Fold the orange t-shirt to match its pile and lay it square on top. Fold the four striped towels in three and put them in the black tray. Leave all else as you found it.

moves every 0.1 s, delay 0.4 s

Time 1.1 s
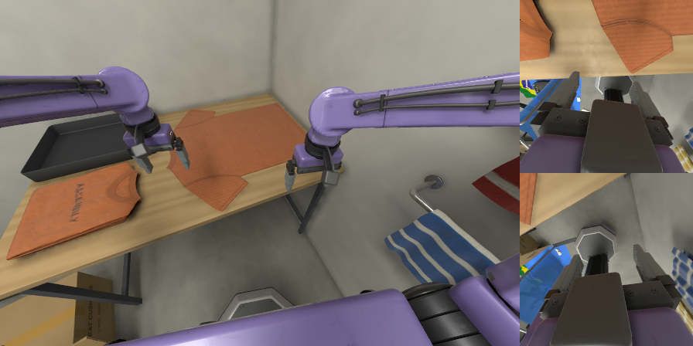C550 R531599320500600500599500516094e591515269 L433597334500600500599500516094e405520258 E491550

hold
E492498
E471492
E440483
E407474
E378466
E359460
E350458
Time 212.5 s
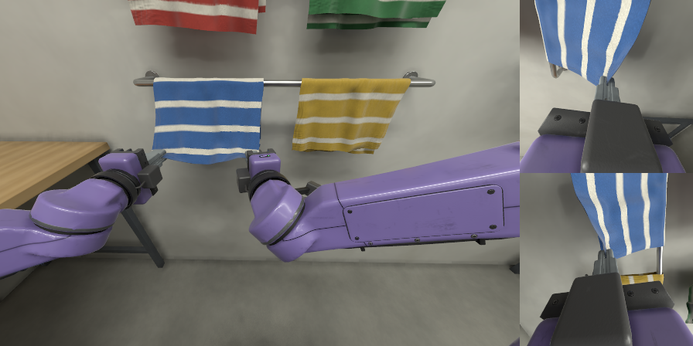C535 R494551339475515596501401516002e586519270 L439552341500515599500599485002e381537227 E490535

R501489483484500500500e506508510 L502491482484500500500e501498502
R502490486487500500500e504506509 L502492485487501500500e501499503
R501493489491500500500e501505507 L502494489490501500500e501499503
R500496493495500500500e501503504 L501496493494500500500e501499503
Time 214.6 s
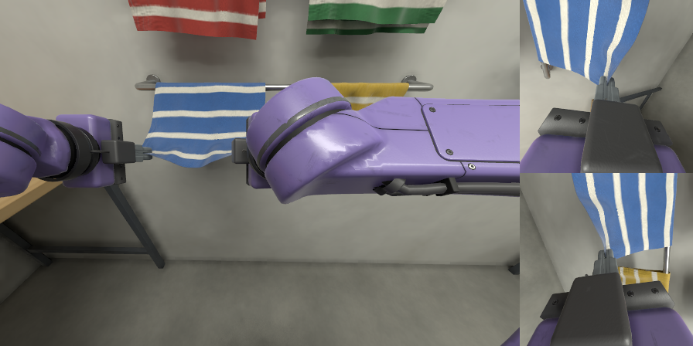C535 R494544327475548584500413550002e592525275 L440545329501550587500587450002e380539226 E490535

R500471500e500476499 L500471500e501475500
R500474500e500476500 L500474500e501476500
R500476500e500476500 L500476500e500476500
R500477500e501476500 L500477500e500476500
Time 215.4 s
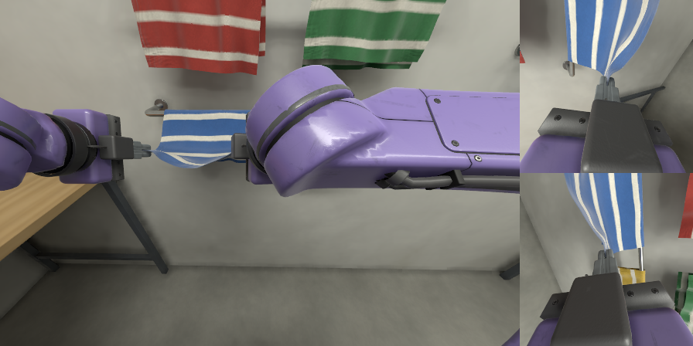C535 R494542327475548584500414550002e592524275 L440544329501550587500587450002e380538226 E490535

R500476500e501476500 L500476500e500476500
R500477500e501476500 L500477500e500476500
R500475500e500476500 L500475500e500476500
R500476499e500476500 L500476500e500476500
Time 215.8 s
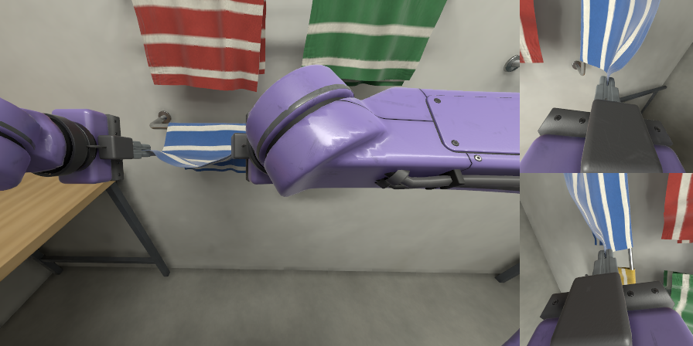C535 R494542327475548584500414550002e592525275 L440543329501550587500587450002e380539226 E490535

R500476500e501476500 L500476500e500476500
R500477500e501476500 L500477500e500476500
R500475500e501476500 L500476500e500476500
R500476500e501476500 L500476500e500476500
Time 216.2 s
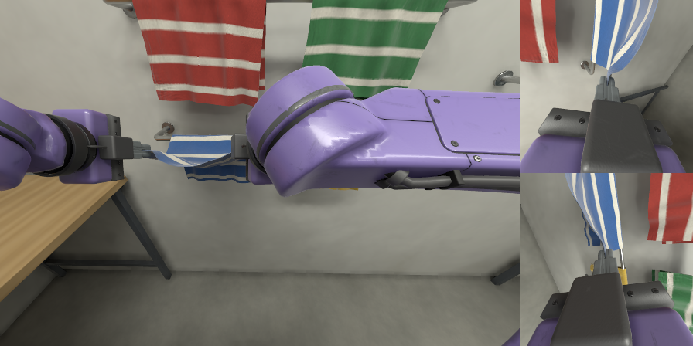C535 R494542327475548584500414550002e592525275 L440543329501550587500587450002e380539226 E490535

R500476500e501476500 L500476499e500476500
R500477500e501476500 L500477499e500476500
R500475500e501476500 L500475500e500476500
R500476500e501476500 L500475500e500476500
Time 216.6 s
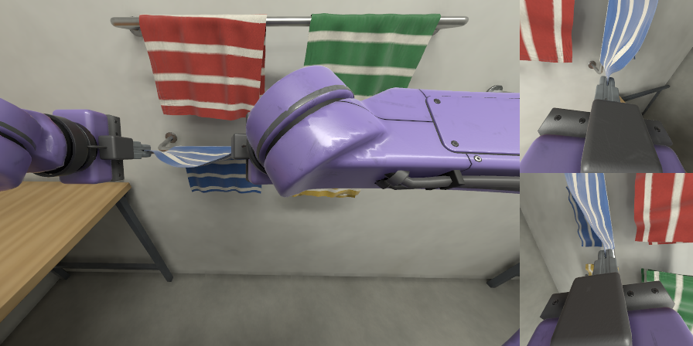C535 R494542327475548584500413550002e592525275 L440544329501550587500587450002e380539226 E490535

R500476500e501476500 L500476500e500476500
R500476499e501476500 L501476500e500476500
R500476499e501476500 L500477500e500476500
R500476500e501476500 L500476500e500476500
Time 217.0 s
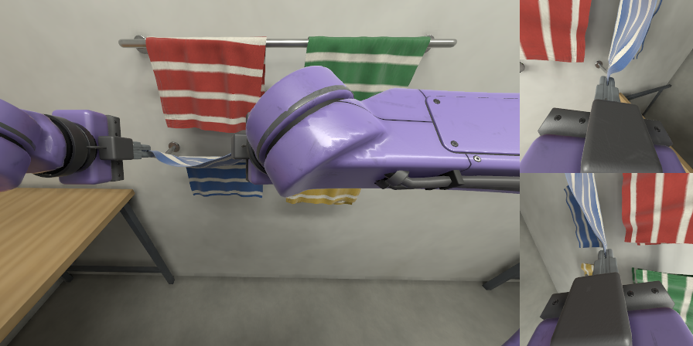C535 R494542327475548584500414550002e592524275 L440543329501550587500587450002e380538226 E490535

R500476500e501476499 L500475500e500476500
R500477500e501477500 L500476500e500476500
R500477500e501477500 L500477500e500476500
R500477500e501477500 L500477499e500477500
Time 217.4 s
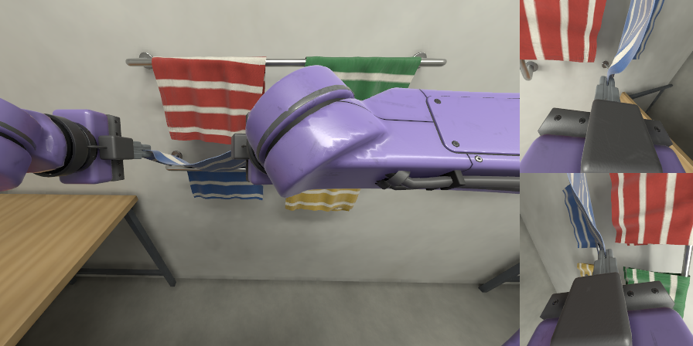C535 R494542327475548584500413550002e592525275 L440544329501550587500587450002e380539226 E490535

R500477500e501477500 L500477500e500477500
R500476500e500477500 L500476500e500477500
R500476500e500477500 L500476500e500476500
R500476500e501476500 L500477500e500476500
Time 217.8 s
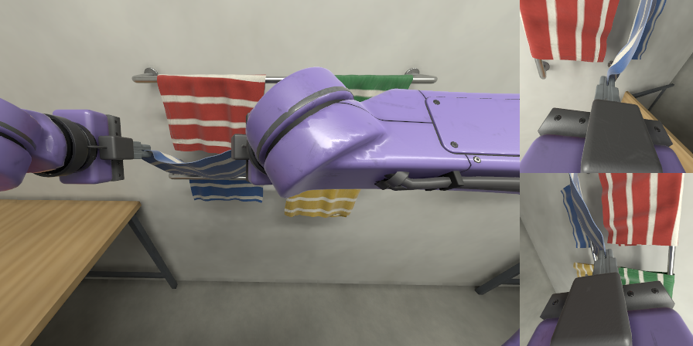C535 R494543327475548584500414550002e592524275 L440544329501550587500587450002e380538226 E490535

R500475499e501476500 L501476500e500476500
R500476499e501476500 L500476500e500476500
R501476500e501476500 L500476499e500476500
R501478500e501476500 L500478499e499476500
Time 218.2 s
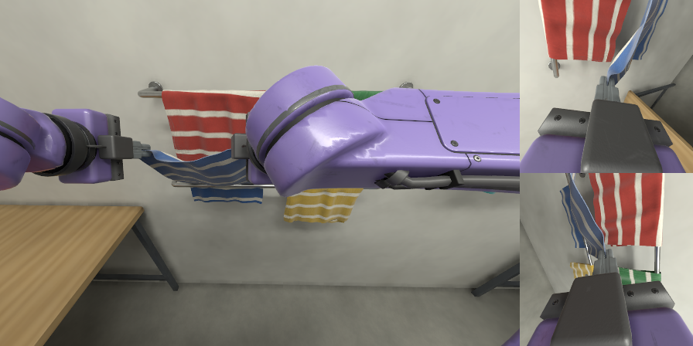C535 R494542327475548584500414550002e592525275 L440543329501550587500587450002e380539226 E490535

R500481500e501476501 L500480500e499477500
R500484500e500479501 L500484500e499480501
R500488500e500485501 L500488500e499485501
R500491500e500491500 L500492500e500491500
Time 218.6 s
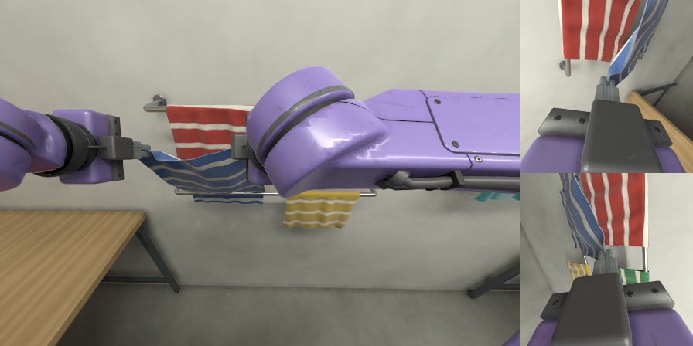C535 R494543327475548584500414550002e592524275 L440544329501550587500587450002e380538226 E490535

Re500496500 L500495500
R500497500
hold
hold
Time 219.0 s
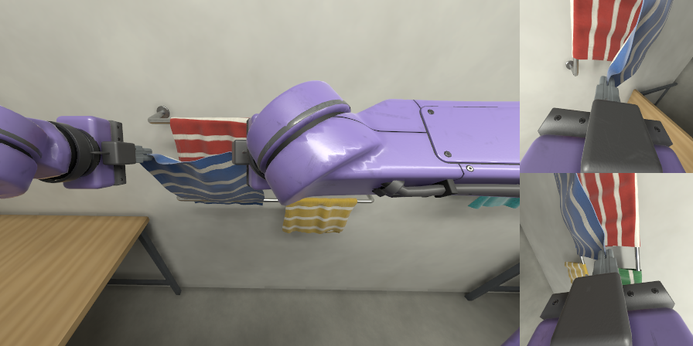C535 R494545327475548584500414550002e592525275 L440546329501550587500587450002e380539226 E490535

hold
hold
hold
hold
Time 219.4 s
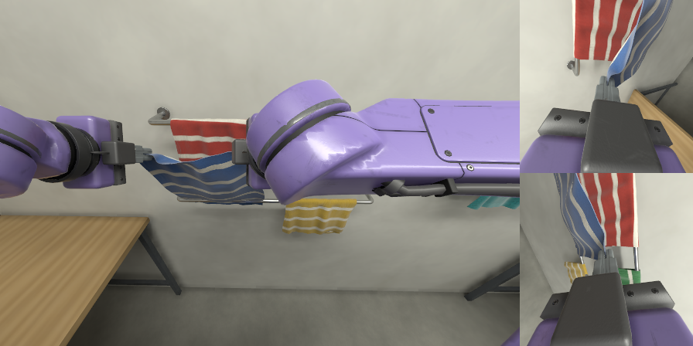C535 R494544327475548584500414550002e592524275 L440546329501550587500587450002e380538226 E490535

hold
hold
hold
hold
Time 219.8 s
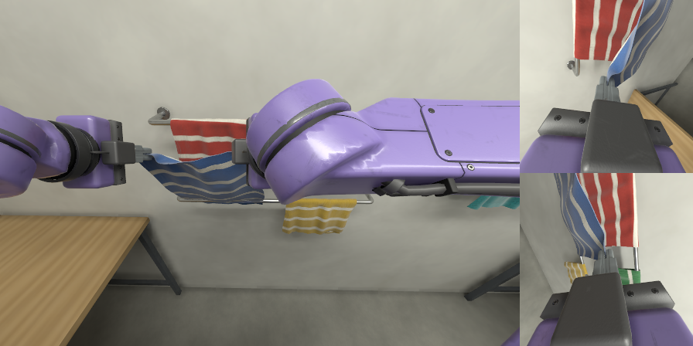C535 R494544327475548584500414550002e592524275 L440545329501550587500587450002e380538226 E490535

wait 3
R500498500 L500497500
R500492500e500493500 L500492500e500492501
R500484500e500484500 L501484500e500484501
R500476500e500477499 L500476500e500477500
R500472499e500475499 L500471499e501474500
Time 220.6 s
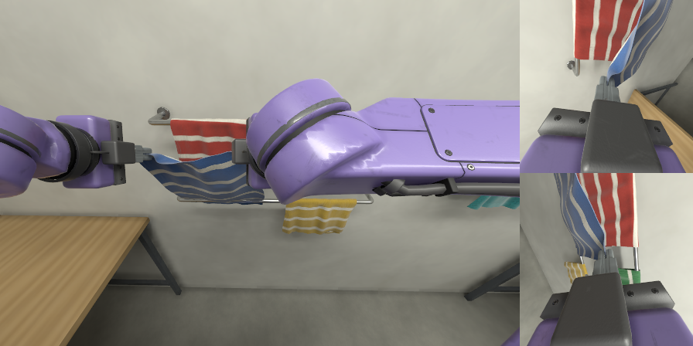C535 R494544327475548584500414550002e592524275 L440545329501550587500587450002e380538226 E490535

R500471499e500475499 L500471499e501474500
R500473499e500475499 L500473500e501474500
R500475500e500476499 L500475500e501475500
R500476501e500477500 L500476500e500476500
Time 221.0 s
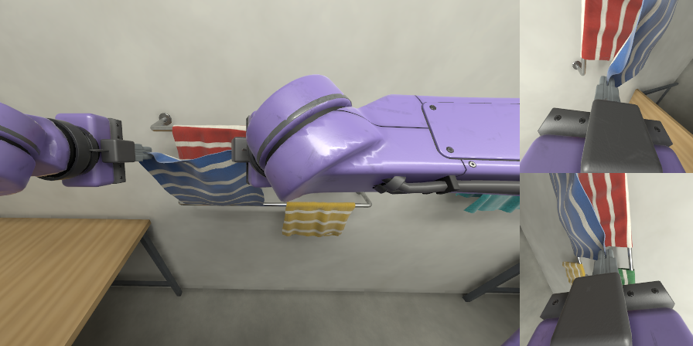C535 R494543327475548584500414550002e592525275 L440545329501550587500587450002e380539226 E490535

R500477500e501477500 L500477500e500477500
R500477500e501477500 L500478500e500477500
R500481500e501478501 L500482500e499478501
R500488500e501483501 L500489500e498484501
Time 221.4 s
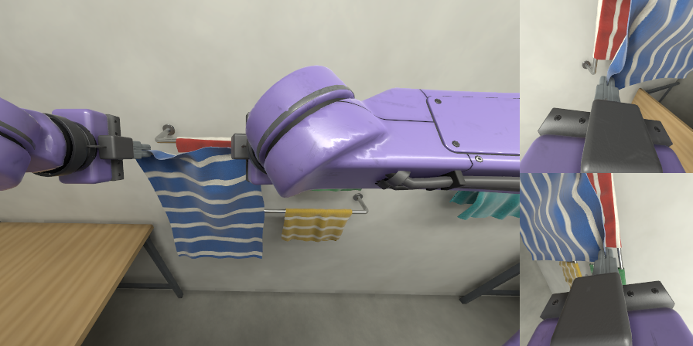C535 R494542327475548584500414550002e592525275 L440543329501550587500587450002e380539226 E490535

L500496500
hold
hold
hold
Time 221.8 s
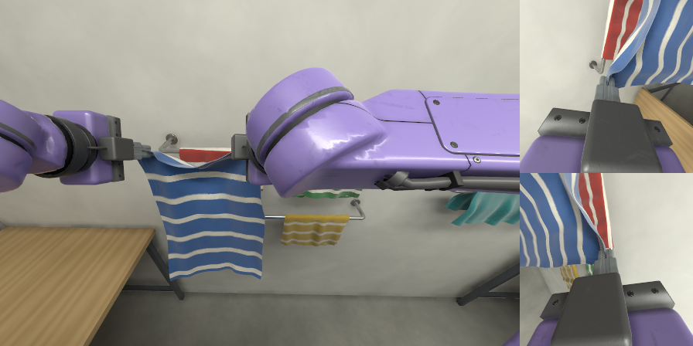C535 R494543327475548584500414550002e592525275 L440544329501550587500587450002e380539226 E490535

hold
hold
hold
hold
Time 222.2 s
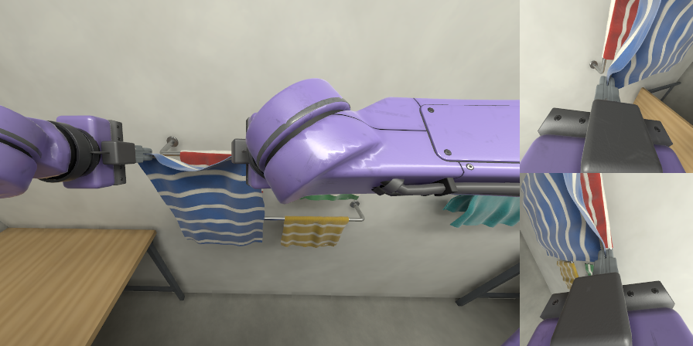C535 R494544327475549584500414550002e592524275 L440546329501550587500587450002e380538226 E490535

hold
hold
R501500500
hold
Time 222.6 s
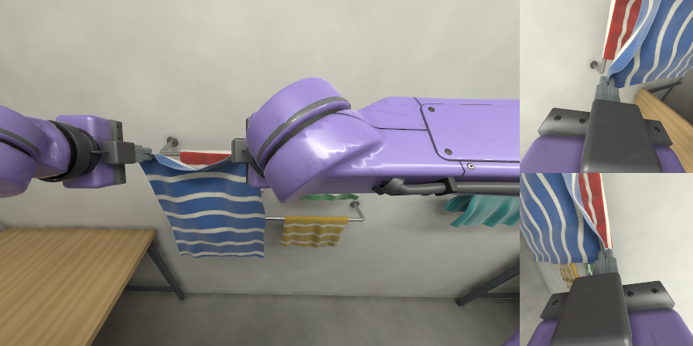C535 R494544327475548584500414550002e592524275 L440545329501550587500587450002e380538226 E490535

hold
hold
hold
hold
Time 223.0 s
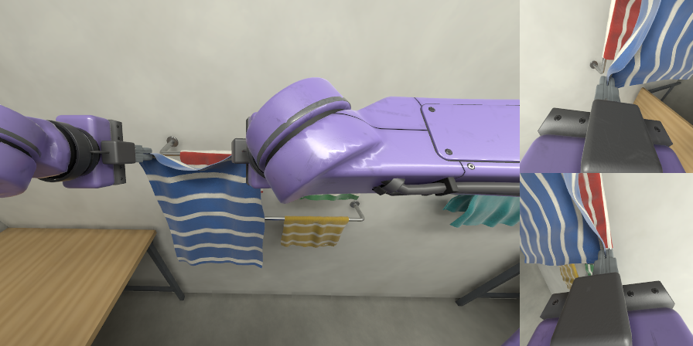C535 R494544327475548584500413550002e592524275 L440545329501550587500587450002e380538226 E490535

hold
hold
hold
hold
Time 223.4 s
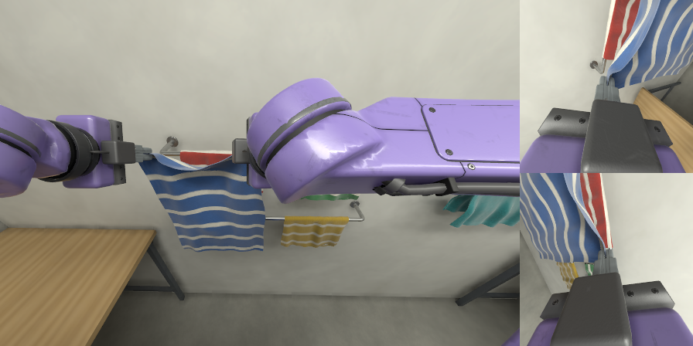C535 R494544327475548584500414550002e592524275 L440545329501550587500587450002e380538226 E490535

hold
hold
hold
hold
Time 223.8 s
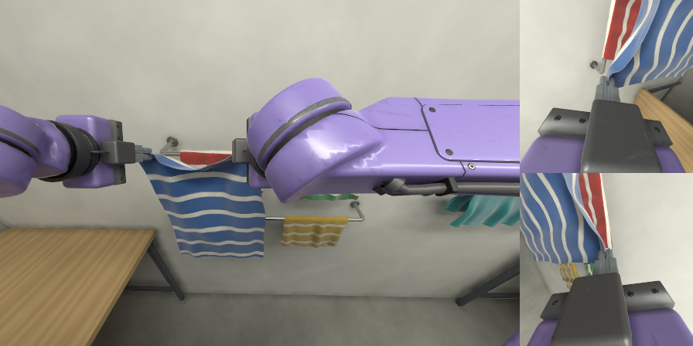C535 R494544327475548584500414550002e592524275 L440545329501550587500587450002e380538226 E490535

hold
hold
hold
hold
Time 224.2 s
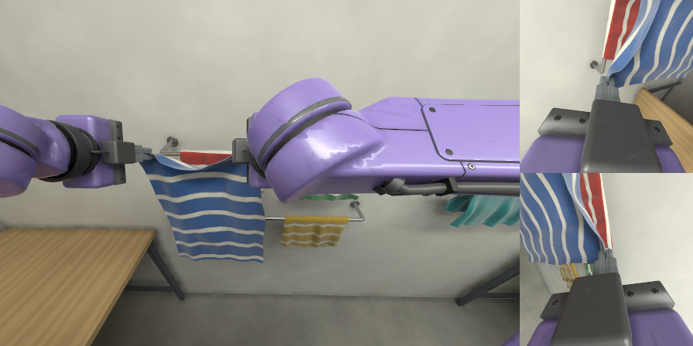C535 R494544327475548584500414550002e592524275 L440545329501550587500587450002e380538226 E490535

hold
hold
hold
hold
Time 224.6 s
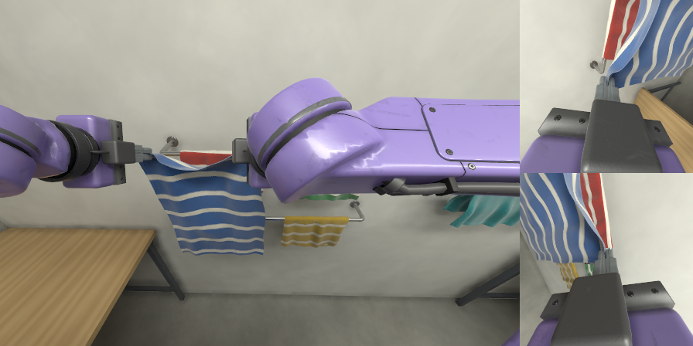C535 R494544327475548584500414550002e592524275 L440545329501550587500587450002e380538226 E490535

hold
hold
hold
hold
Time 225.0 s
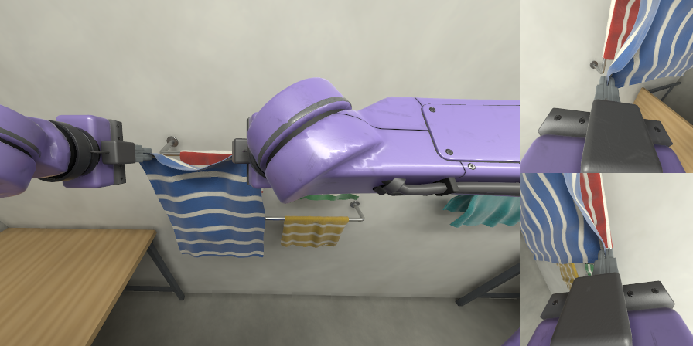C535 R494544327475548584500414550002e592524275 L440545329501550587500587450002e380538226 E490535

hold
hold
hold
hold
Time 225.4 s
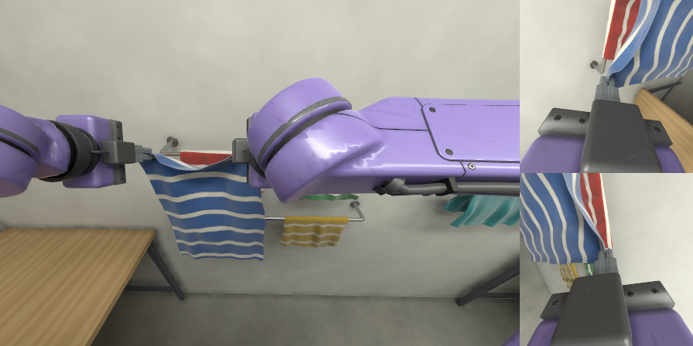C535 R494544327475548584500414550002e592524275 L440545329501550587500587450002e380538226 E490535

hold
hold
B500500501
B502500505
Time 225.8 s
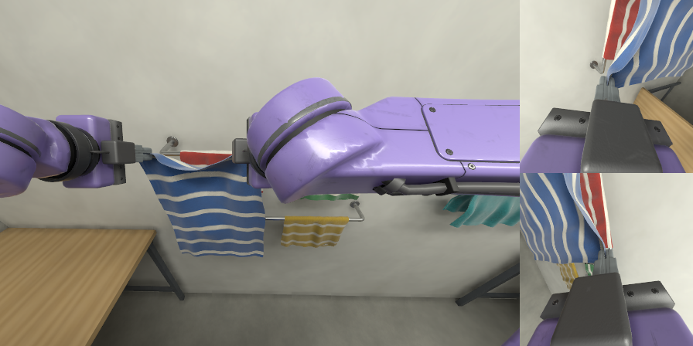C535 R494544327475548584500414550002e592524275 L440545329501550587500587450002e380538226 E490535

B505500512
B508500521
R498501501 B511500529
L498500501 B514500536
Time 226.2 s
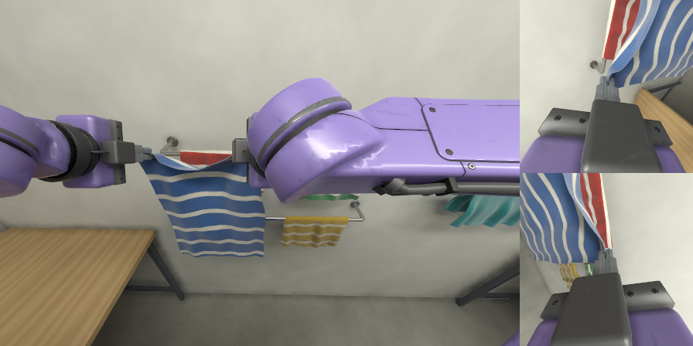C535 R494544327475548584500414550002e592524275 L440545329501550587500587450002e380538226 E490535

R498500501 B517501543
B520501550
L499500500 B522501555
B524501560
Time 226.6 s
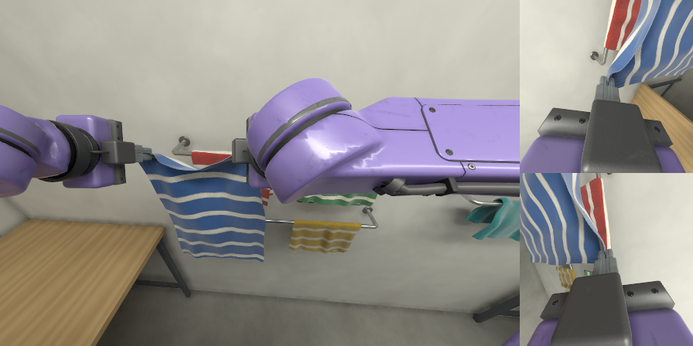C535 R494544327475548584500413550002e592524273 L440545329500550587500587450002e380538227 E490535

B526502566
R498500500 B528502572
B529502574
B531502577
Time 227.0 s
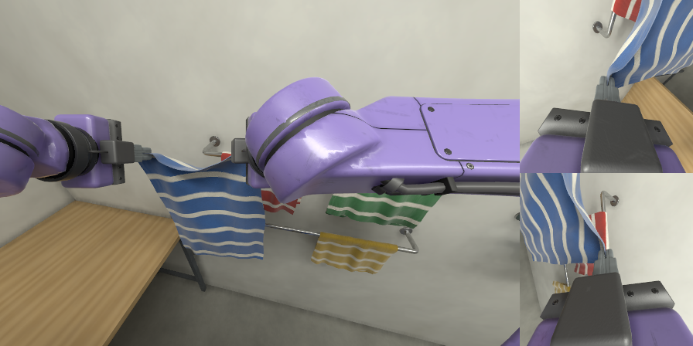C535 R494544327475548584500413550002e593524272 L440545329501550587500587450002e380538228 E490535

B532503580
L499500500 B533503583
B533503582
B533503582
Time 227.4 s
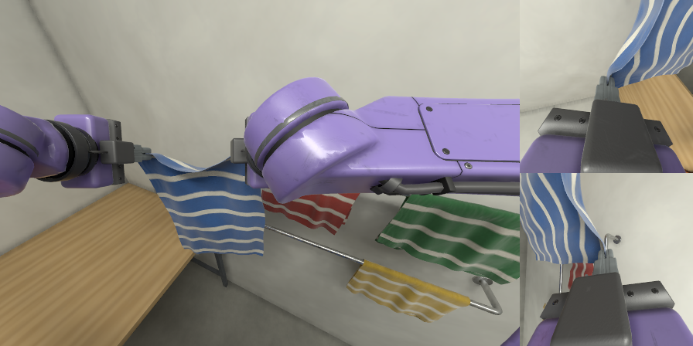C535 R494544327475548584500414550002e591524275 L440545329501550587500587450002e380538226 E490535

L499500499 B533503582
B532503581
B532503579
B531503577
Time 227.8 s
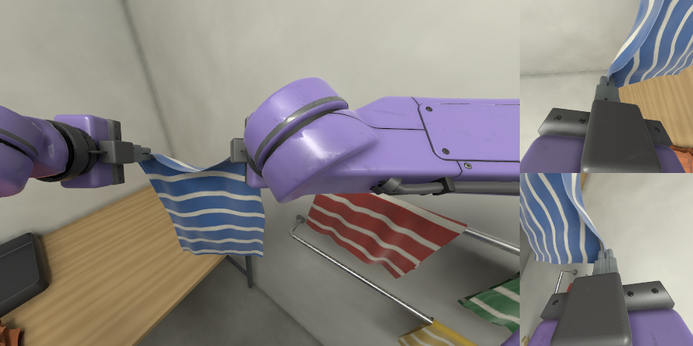C535 R494544327475549584500414550002e591524275 L440545329501550587500587450002e380538226 E490535

B529503573
R500500499 B527502569
B526502564
B524502560
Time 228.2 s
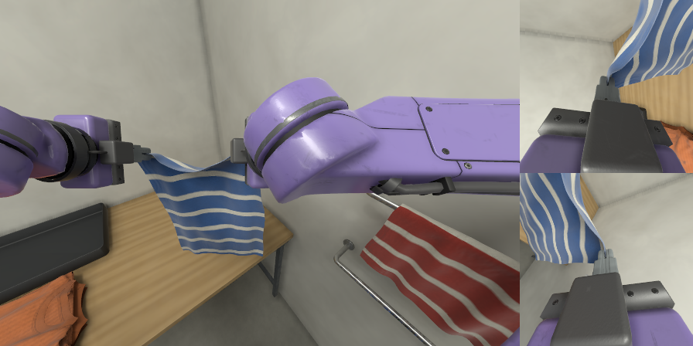C535 R494544327475549584500414550002e591524275 L440545329501550587500587450002e380539226 E490535

B522502555
B519502548
B517501542
R501499499 L501499499 B514501535
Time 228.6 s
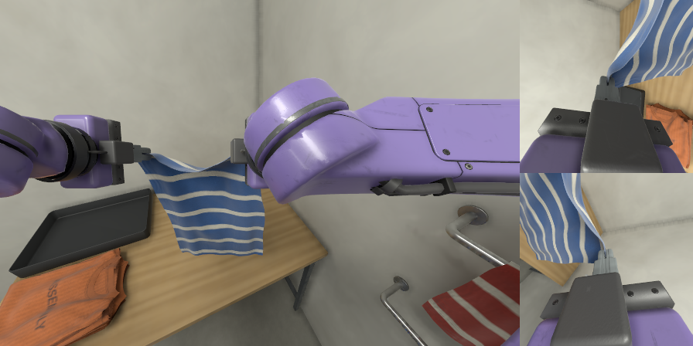C535 R494544327475549584500414550002e593524271 L440545329501550587500587450002e380539228 E490535

L502499499 B511501528
R502499499 B507501522
B504501514
R502500498 L502499499 B503501507
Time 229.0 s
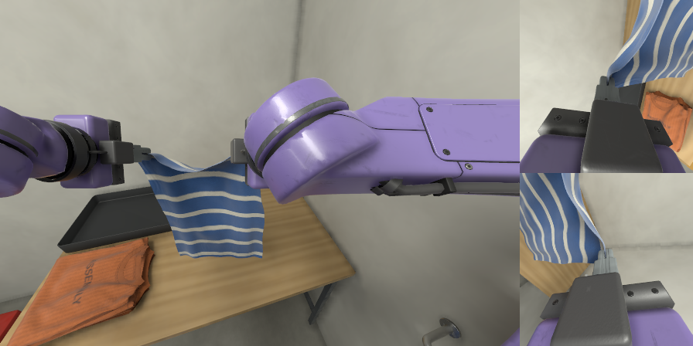C535 R494544327475549584500414550002e592524273 L440545329501550587500587450002e380539226 E490535

B509501503
R501500500 L501500500 B523501501
B538501498
B549500493
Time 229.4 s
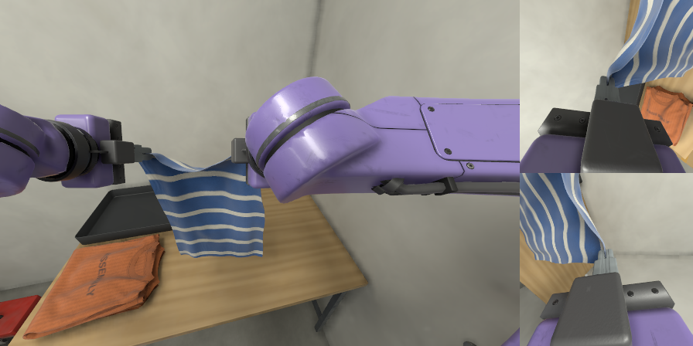C535 R494544327475549584500414550002e592524275 L440545329501550587500587450002e380538226 E490535

B554500492
B552500493
B544500494
B531500494
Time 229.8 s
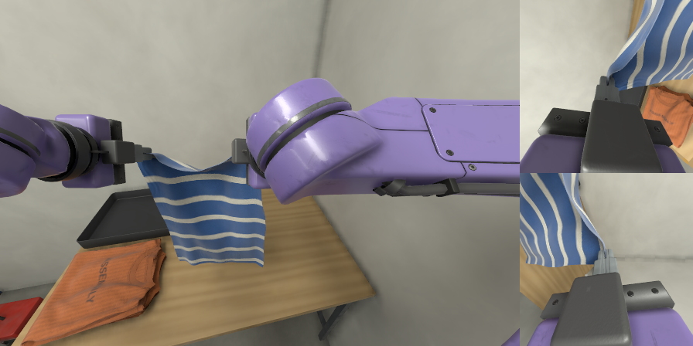C535 R494544328475548584500413550002e592524275 L440545329500549587500587451002e380538226 E490535

B515500494
hold
hold
hold
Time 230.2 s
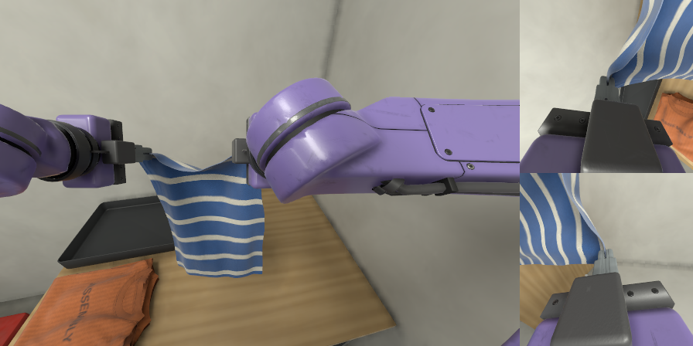C535 R494545327475549583500414551002e592524271 L440546329501550586500586450002e381538222 E490535

hold
hold
hold
hold
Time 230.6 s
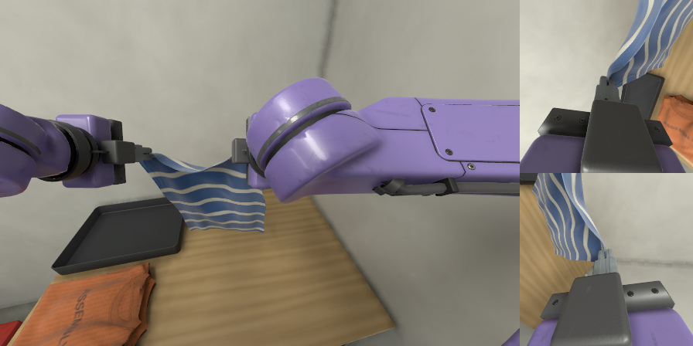C535 R494544327475548584500413550002e591524276 L440545329501549587500587451002e380538227 E490535

hold
hold
hold
hold
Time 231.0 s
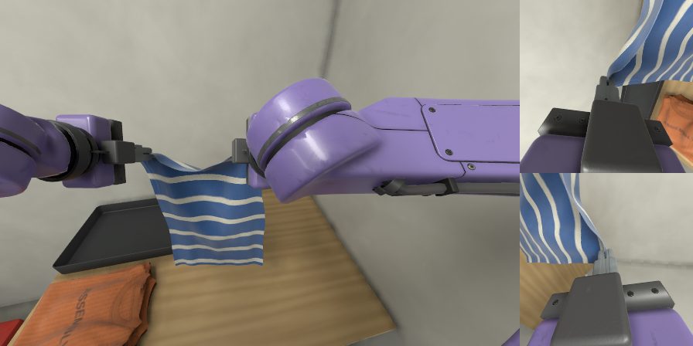C535 R494544327475549584500414550002e592524274 L440545329501550587500587450002e380538226 E490535

hold
hold
hold
hold
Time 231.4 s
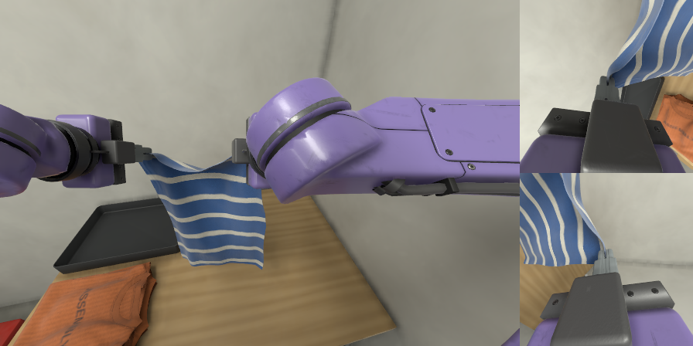C535 R494544327475548584500414550002e592524275 L440545329501550587500587450002e380538226 E490535

hold
hold
hold
hold
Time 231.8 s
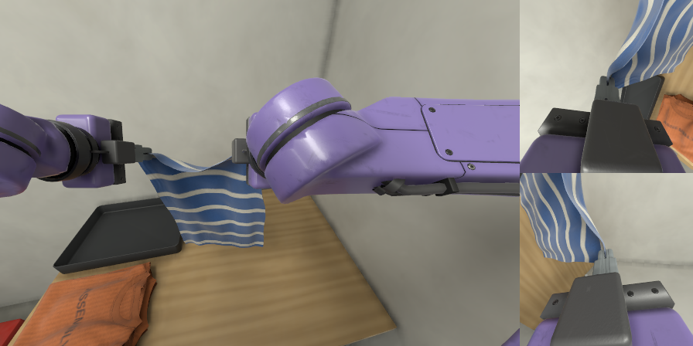C535 R494544327475548584500414550002e592524275 L440545329501550587500587450002e380538226 E490535

hold
hold
hold
hold
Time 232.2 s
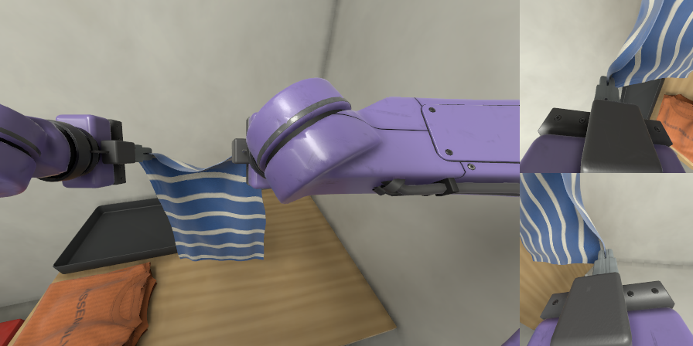C535 R494544327475549584500414550002e592524275 L440545329501550587500587450002e380538226 E490535

hold
hold
hold
hold
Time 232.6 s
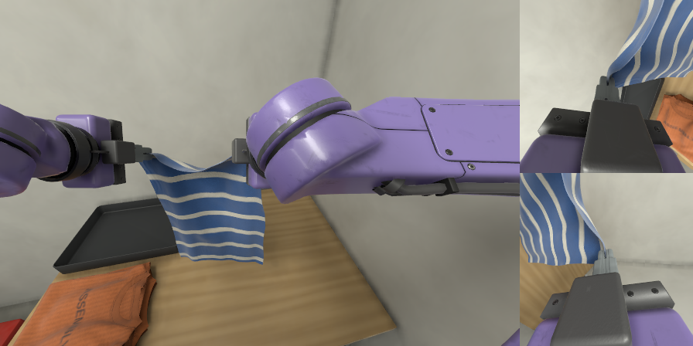C535 R494544327475548584500414550002e592524275 L440545329501550587500587450002e380538226 E490535

hold
hold
hold
hold
